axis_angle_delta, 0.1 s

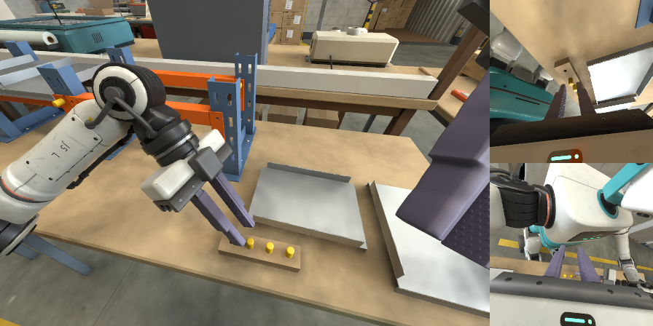R 192 -147 263, -43 56 -71, 36 83 44, 32. L 305 -23 69, -32 -47 -82, 82 -57 0, 26. Base. Head -7 43. Camera 152 -10 371, 72 -9 -68, -12 -99 0

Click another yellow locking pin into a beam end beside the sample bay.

right position: 0.0 0.0 0.0
left position: -0.6 -0.9 -1.6; rotation: -0.95 0.32 -0.05 0.4
base: 0.0 0.0 0.0
